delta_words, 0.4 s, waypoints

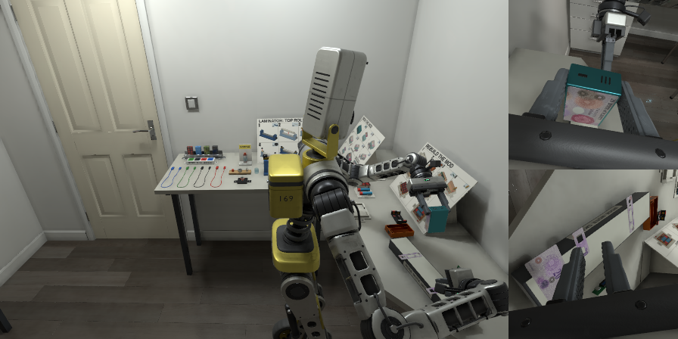R 537 747 645, -2 67 74, -10 -74 67, 20. L 580 591 819, 0 42 -91, -100 9 5, 54. Base. Camera 868, -2 45 89, 100 4 0

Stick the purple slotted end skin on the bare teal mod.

R left 3 down 29 away 8 tipnear 2 L right 0 close 10 B500500500
